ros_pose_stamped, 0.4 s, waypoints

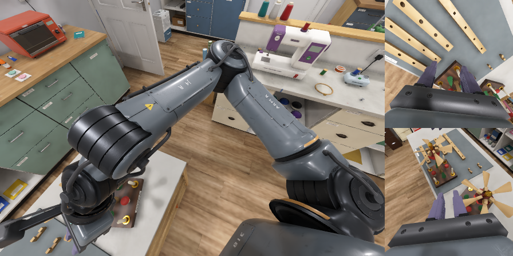R 334 178 354, -3 70 -72, 100 4 1, 23. L 279 714 222, 10 -11 -99, 82 -55 14, 57. Base. Camera 209 -47 718, 37 -35 -86, -69 -72 0
right_pose: {position: {x: 0.3343, y: 0.1782, z: 0.3542}, orientation: {x: -0.639, y: -0.671, z: -0.262, w: 0.270}}
right_gripper: {position: 0.0228}
left_pose: {position: {x: 0.2792, y: 0.7140, z: 0.2217}, orientation: {x: 0.881, y: 0.468, z: 0.016, w: 0.072}}
left_gripper: {position: 0.0567}
base: {forward: 0.0000, left: 0.0000, turn_left: 0.000}

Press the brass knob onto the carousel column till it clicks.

right_pose: {position: {x: 0.3342, y: 0.1783, z: 0.3541}, orientation: {x: -0.640, y: -0.671, z: -0.262, w: 0.270}}
left_pose: {position: {x: 0.2791, y: 0.7147, z: 0.2191}, orientation: {x: 0.881, y: 0.467, z: 0.018, w: 0.071}}
